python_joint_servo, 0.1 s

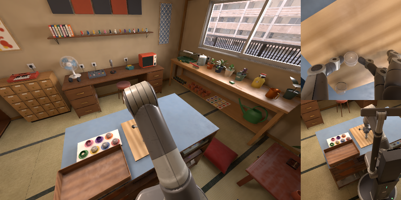R joints -23 40 -21 113 17 36 -11, 561 40 40, 2 -1 -100, 97 -26 2, 41, tips 0 -33 176, 30 109 169, 0 31 178, -30 109 169. Torso joints 791. Base. Camera 24 135 853, 77 -20 -61, -25 -97 0
arm.servo_j([-0.396, 0.695, -0.375, 1.964, 0.289, 0.631, -0.186])
arm.gripper.move(0.041)
arm.move_thumb(0.000, -0.033, 0.176)
arm.move_index(0.030, 0.109, 0.169)
arm.move_middle(0.000, 0.031, 0.178)
arm.move_ring(-0.030, 0.109, 0.169)
torso.move(0.791)
base.move(0.000, 0.000, 0.000)

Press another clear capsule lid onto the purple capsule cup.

arm.servo_j([-0.405, 0.679, -0.384, 1.966, 0.275, 0.648, -0.181])
arm.gripper.move(0.026)
arm.move_thumb(0.000, -0.027, 0.175)
arm.move_index(0.030, 0.107, 0.170)
arm.move_middle(0.000, 0.024, 0.176)
arm.move_ring(-0.030, 0.108, 0.169)
